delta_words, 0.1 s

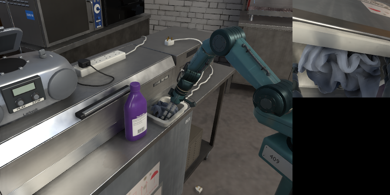R 108 637 921, -34 93 14, -38 0 -93, 106, tips 0 -73 116, 10 71 118, -10 72 118. Camera 670, 0 52 85, 100 0 0

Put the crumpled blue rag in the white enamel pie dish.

R right 0t500501500i500500500m500501500
